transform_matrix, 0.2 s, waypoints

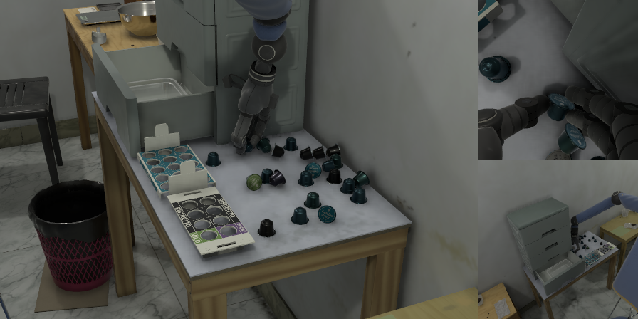R 817 -76 11, -10 24 -96, 76 65 8, 19, tips 0 -22 176, 15 18 177, -15 21 178. Base. Camera 224 -1342 695, 37 81 -46, 91 -42 0
matrix: -0.642 0.760 -0.104 0.817 0.725 0.645 0.242 -0.076 0.251 0.080 -0.965 0.011; gripper: 0.019; thumb: 0.000 -0.022 0.176; index: 0.015 0.018 0.177; middle: -0.015 0.021 0.178
base: 0.000 0.000 0.000

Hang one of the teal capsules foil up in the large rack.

matrix: -0.642 0.760 -0.103 0.818 0.725 0.645 0.242 -0.078 0.250 0.080 -0.965 0.023; gripper: 0.003; thumb: 0.000 -0.018 0.175; index: 0.015 0.016 0.177; middle: -0.015 0.015 0.177
